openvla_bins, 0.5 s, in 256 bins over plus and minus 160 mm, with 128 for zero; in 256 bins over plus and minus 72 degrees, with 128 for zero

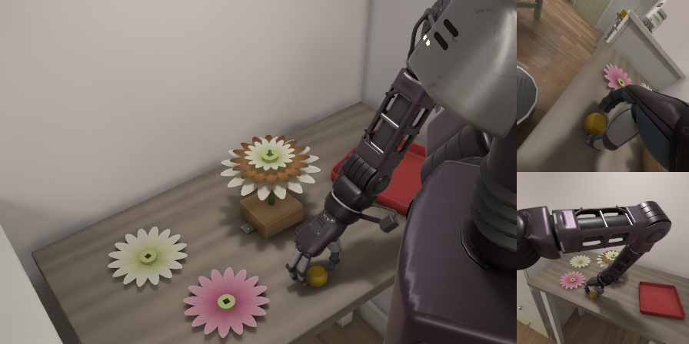R 102 173 1031, 4 77 64, -90 31 -32, 47, tips 13 10 104, 20 68 105, 6 71 105, -8 34 54, -18 33 47. Base. Camera 819, -4 -77 -64

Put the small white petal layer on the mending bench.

127 117 120 128 128 128 144 128 128 128 128 128 128 128 127 128 128 128 129 127 128 130 128 128 128
